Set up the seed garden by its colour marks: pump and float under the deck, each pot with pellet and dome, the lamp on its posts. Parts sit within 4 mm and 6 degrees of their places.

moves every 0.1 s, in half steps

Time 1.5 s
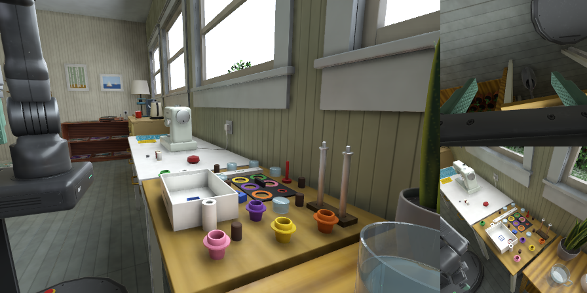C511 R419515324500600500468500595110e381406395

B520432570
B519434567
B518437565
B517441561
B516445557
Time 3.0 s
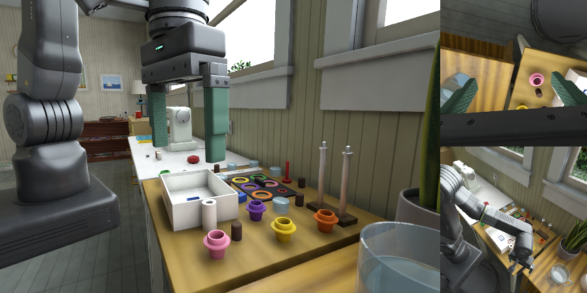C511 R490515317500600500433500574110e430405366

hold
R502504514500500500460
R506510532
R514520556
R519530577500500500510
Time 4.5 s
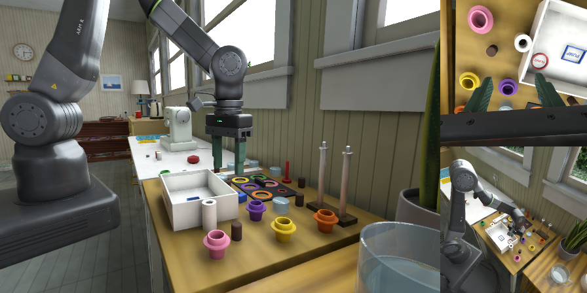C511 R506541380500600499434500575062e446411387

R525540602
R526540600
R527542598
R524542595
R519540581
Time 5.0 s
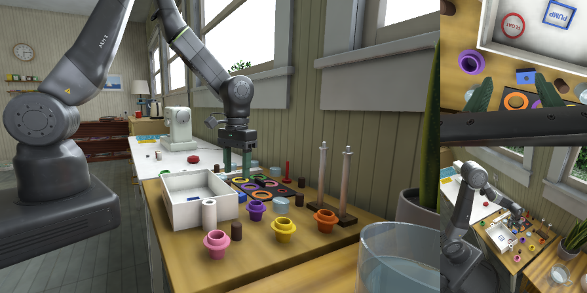C511 R513552406500600499434500575062e456418402

R514536565
R511528541
R505520521
R501510507
hold
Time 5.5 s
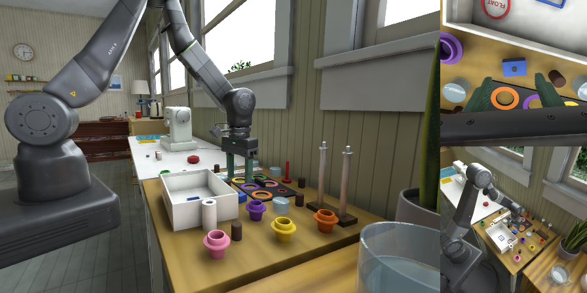C511 R515558414500600500434500575062e461424409

hold
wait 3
R496496498
hold
hold
hold
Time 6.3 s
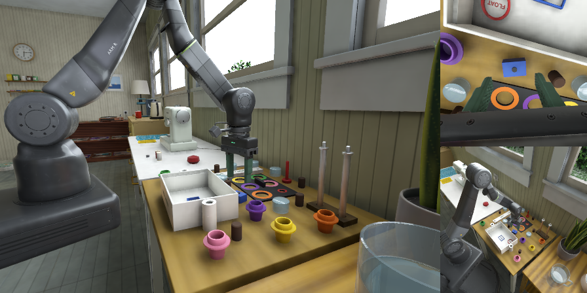C511 R515558414500600500434500575062e461424409

R497510501
R497522501
R497538501
R497548501
R498548499
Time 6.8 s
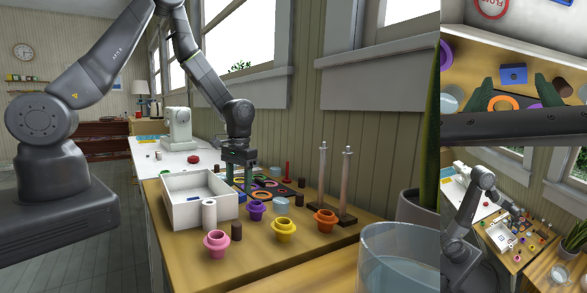C511 R514567414500600500434500575062e466428411

R498538499
R498524499
R497514501
hold
R498500499
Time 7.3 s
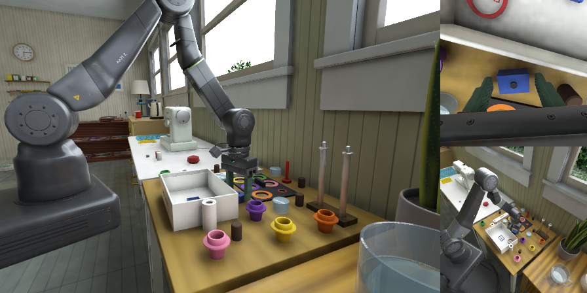C511 R514572414500600500434500575062e470432413

R498498499500500500476
R498500499
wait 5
R497500501500500500493
R497500501500500500504
hold
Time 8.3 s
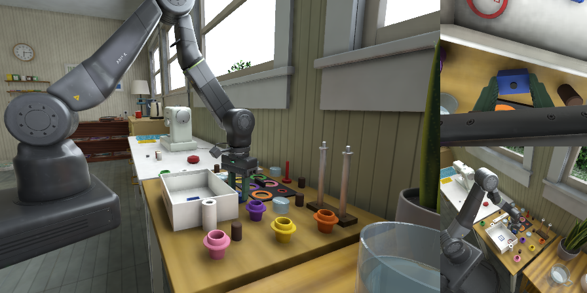C511 R514572414500600500434500575043e470433413

hold
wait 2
R498484499500502500500
R498466499500504500500
R494436499500510500500
R487412498500516500500
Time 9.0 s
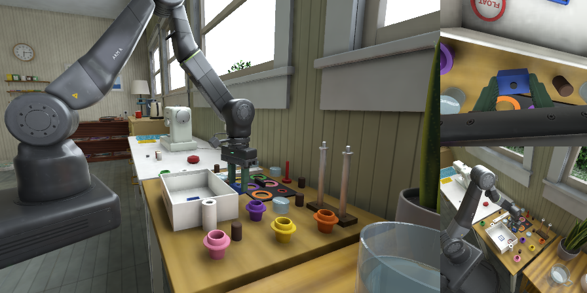C511 R514563414500600500438500578043e465428411

R471402495500518500500
R454412490500518500500
R429446485500516500500
R411486482500516500500
R404522481500518500500
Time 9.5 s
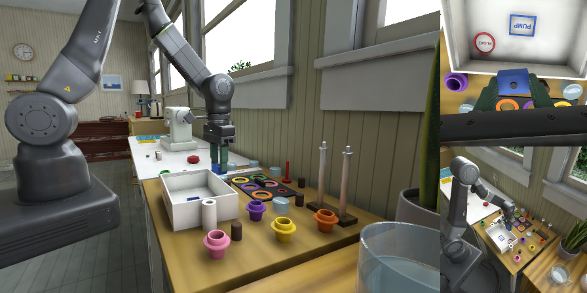C511 R497549411500600500451500587043e447414405

R406542482500520500500
R420552485500518500500
R441552488499514502500
R466542492501508503500
R484530496502506501500
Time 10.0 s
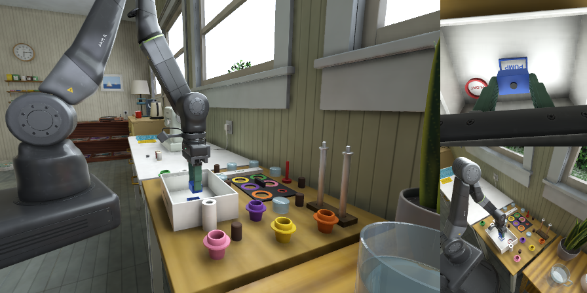C511 R481562407500600500463500593043e449416408

R494516499
hold
R498498499
hold
hold
R498504499
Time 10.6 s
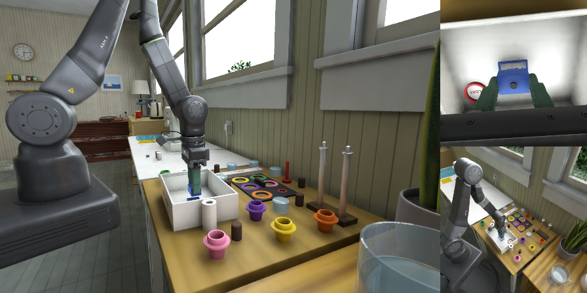C511 R481563407500600500464500593043e451417409

R498510499
R498518499
R498524499
R498524499
R500520500
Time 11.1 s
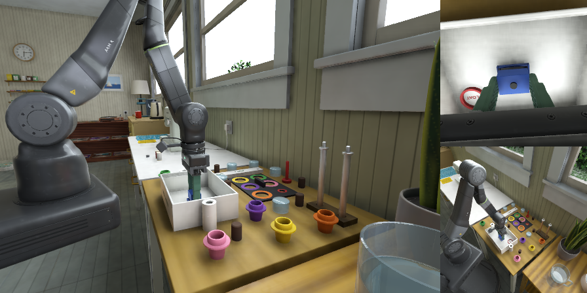C511 R481568407500600500464500593043e455421412

R500512500
R498508499498500499513
hold
R497502501500500500500
hold
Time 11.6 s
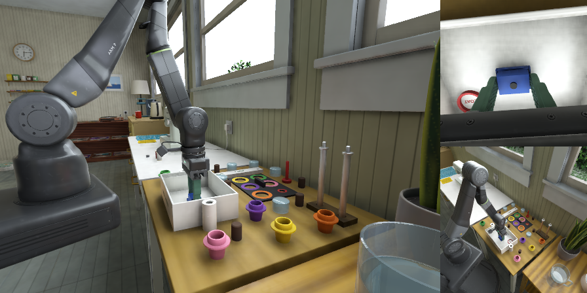C511 R481571407500600500464500593056e457423413

hold
hold
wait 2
R498484499
R500466500
R507442504
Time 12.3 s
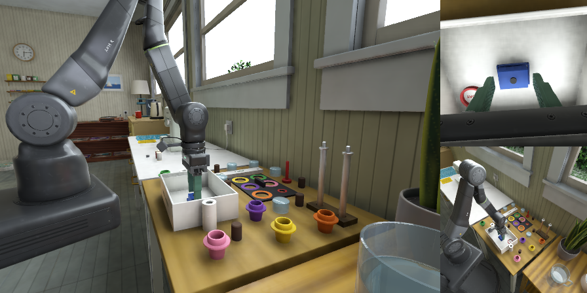C511 R481567407500600500464500593056e454420412

R519426512
R544426524
R568436539500500500474
R586454548
R592470553
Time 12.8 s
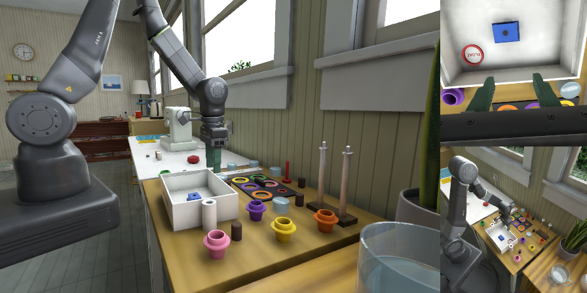C511 R498550417500600500464500593052e446414407

R596484555
R597490556
R598492554
R598494554
R596494555
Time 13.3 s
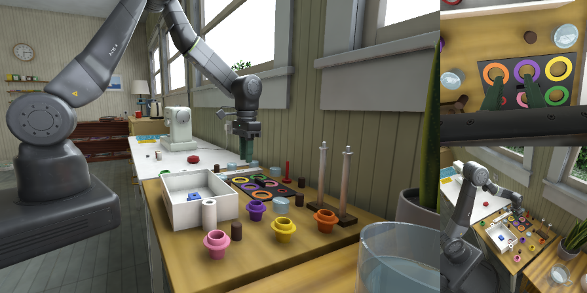C511 R522547430499600500464500593030e458423414

R596494555
R596494555
R596496555
R596496555
R594498554
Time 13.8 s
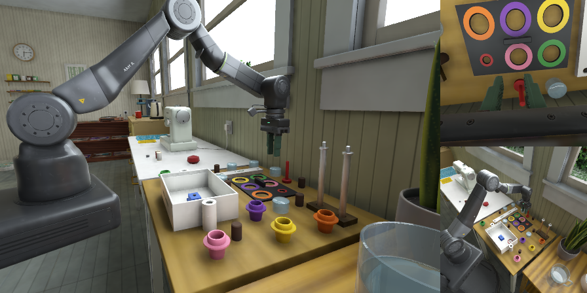C511 R548546445499600500464500593030e472440422

R582502546
R566506538
R544510524
R522510513
R508506506
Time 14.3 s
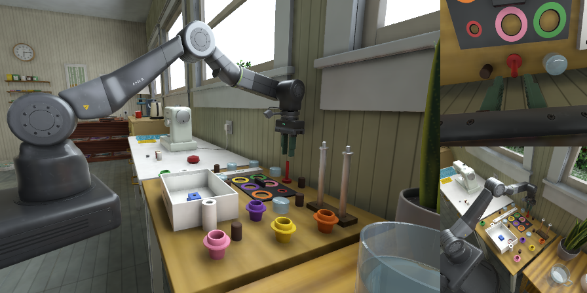C511 R564549454499600500464500593030e481456428

hold
hold
hold
hold
R498512499
R498528499
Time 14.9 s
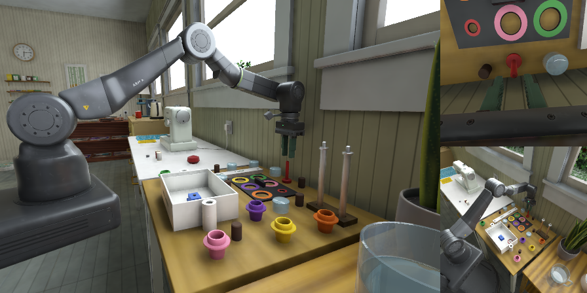C511 R564551454500600500464500593030e482457428

R498542499
R496544500
R496534500
R498518499500500500478
R498508499
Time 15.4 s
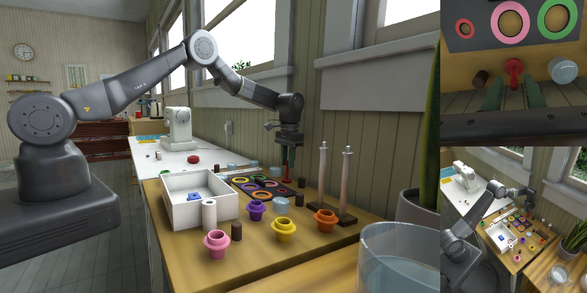C511 R564560454500600500464500593026e484461429

R498504499
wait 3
R498500499500500500497
R498500499500500500497
R498500499501500498497
R497500501501500498497
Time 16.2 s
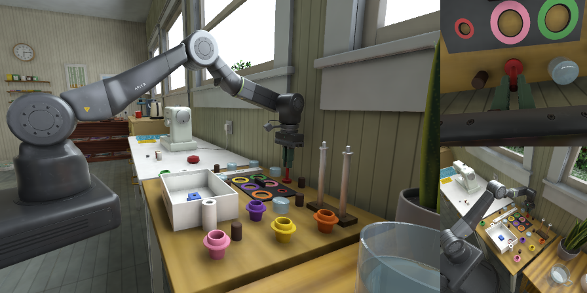C511 R564560454500600500464500593011e484461429

R497500501500500500497
R496492498500500500497
R496482496500500500497
R481466484500500500497
R462454465500500500497
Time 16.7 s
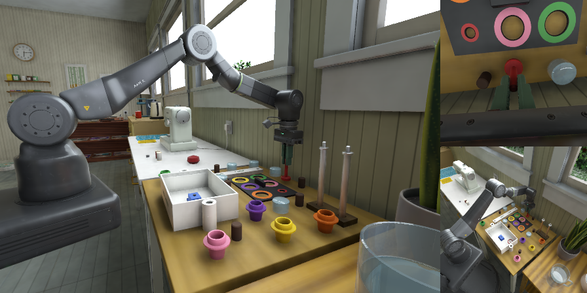C511 R561556452500600500464500593011e483458428

R443448449500500500497
R432452439500500500497
R426456434500500500497
R424458433500500500497
R422460432500500500497
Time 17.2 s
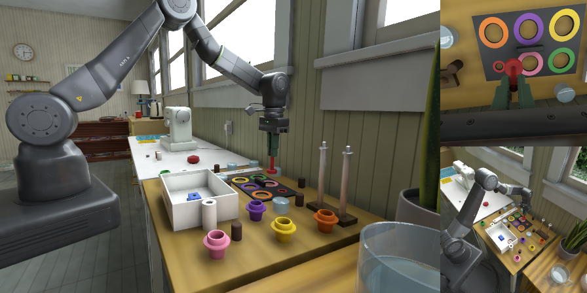C511 R543544435500600501464500593011e470435417

R423462430500500500497
R423464430499500502497
R424464433499500502497
R424464433497500501497
R422462432498500499497
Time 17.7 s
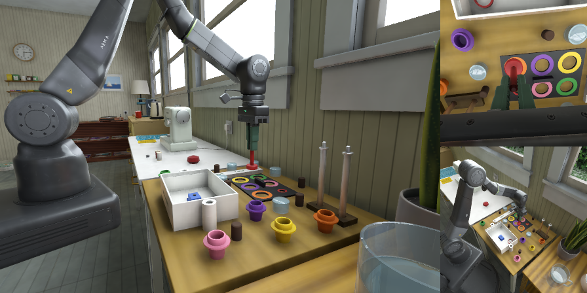C511 R523535416500600500464500593011e454418406

R421466431500500500497
R422474429499500502497
R425492431499500502497
R428514434500500500497
R438538444500500500497
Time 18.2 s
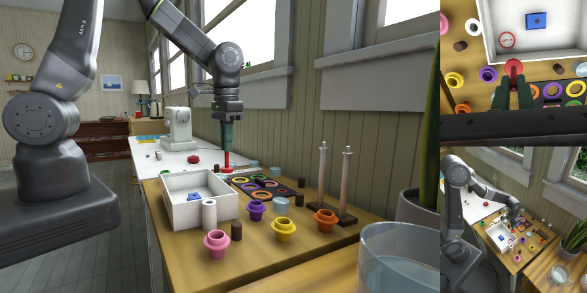C511 R503533398500600501464500593011e439408395

R452560458499500502497
R469572473499500502497
R482568487498500499497
R492552494498500499497
R496534498500500500497
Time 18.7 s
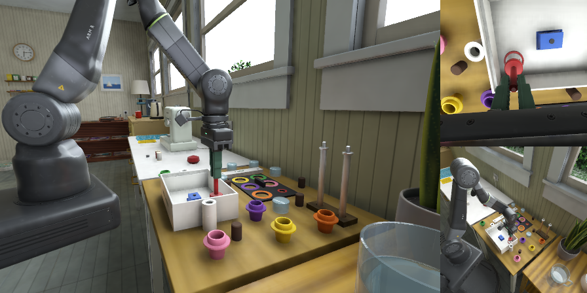C511 R498549393500600500464500593011e447412396

R498518499500500500497
R497506501500500500497
R497500501500500500497
R497498501500500500497
R498498499500500500497
R498500499500500500497
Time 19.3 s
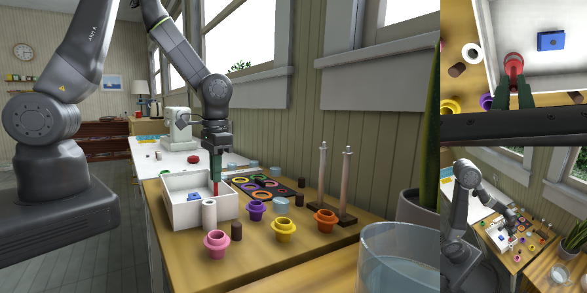C511 R497551392499600500464500593011e449413396

R500506500501500498497
R499516502501500498497
R497522501500500500497
R497524501500500500497
R498522499500500500497
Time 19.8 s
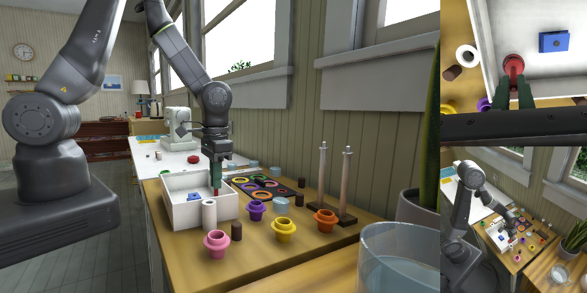C511 R497556393500600500464500593011e453416397

R498516499500500500497
R498510499500500500497
R497504501500500500513
R497502501
hold
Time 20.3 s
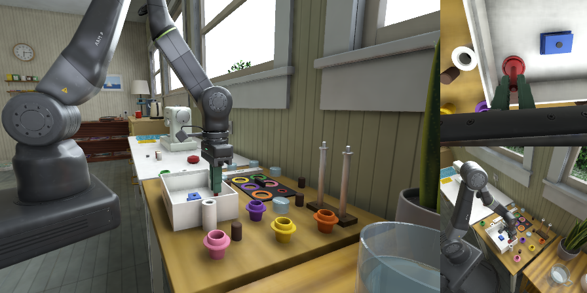C511 R497558393500600500464500593011e456417398

hold
hold
hold
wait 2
R498486499
R500472500
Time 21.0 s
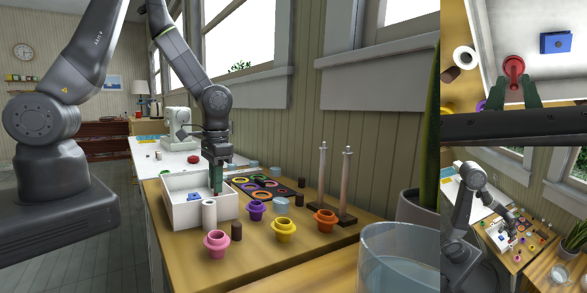C511 R497557393500600500464500593024e455417398

R504458506500494500500
R508456515500484500506
R518468527500474500500
R528484539500466500500
R532496543500462500500
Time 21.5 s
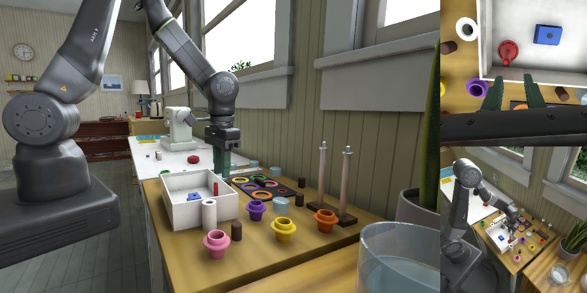C511 R502549399500600500445500583030e450414398

R532498543500462500500
R532500543501464498500
R532500543501464498500
R529502544500462500500
R530502542500462500500
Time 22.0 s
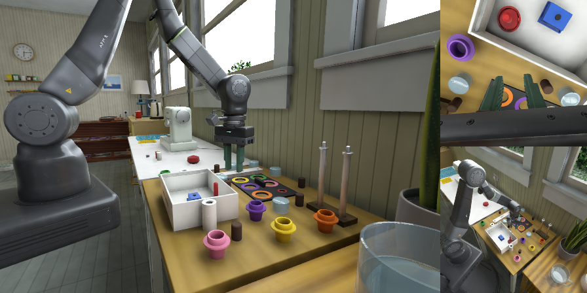C511 R511549411499600500419500559030e454418404

R530502542500464500500
R532502543501464498500
R530504542501462498500
R530504542500462500500
R530502542500464500500
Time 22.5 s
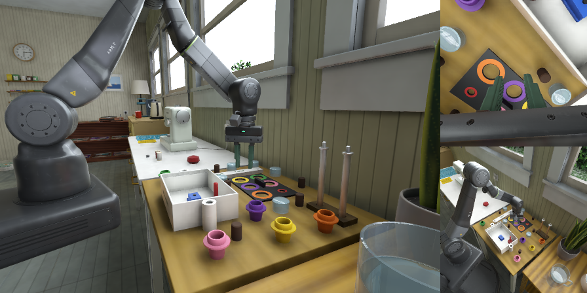C511 R520551423499600500404500528030e459423411

R530504542500464500500
R530504542501464498500
R532506543501464498500
R532506543500462500500
R530506542500462500500
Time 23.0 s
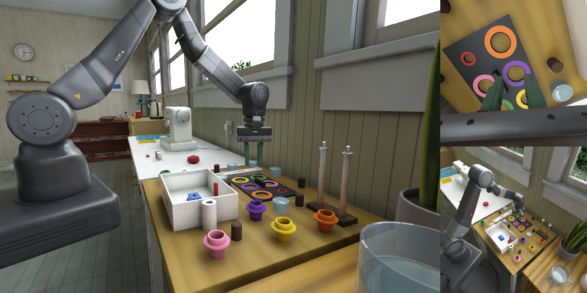C511 R528552433500600499400500497030e464429417

R528508541501464498500
R528508539503466499500
R523510534500470500500
R519512525500476500500
R512512517500482500500
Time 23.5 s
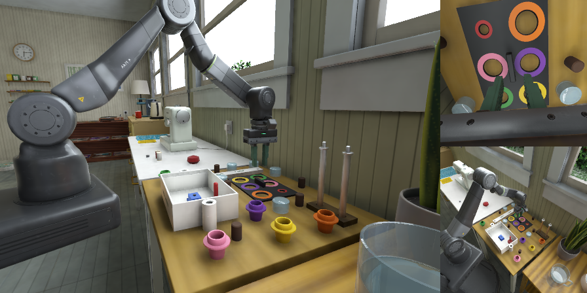C511 R536556443500600500406500466030e468436423

R505508507500490500500
R501502503501496498500
hold
R498498499
R498498499500500500500
R498500499
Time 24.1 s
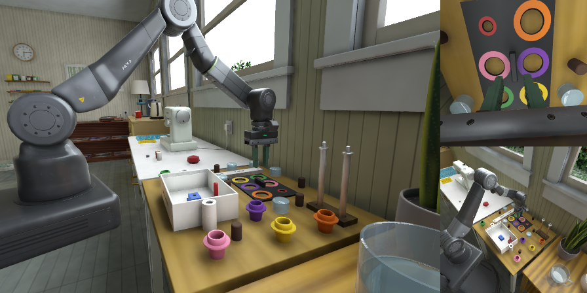C511 R536556444500600500407500463030e469437423

R498510499
R498524499
R498544499
R498556499
R497554501
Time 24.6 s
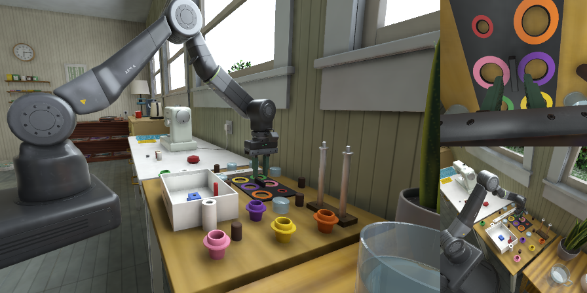C511 R536567444500600500407500463030e472442425

R497544501
R498528499
R498516499500500500470
R498506499
R498502499
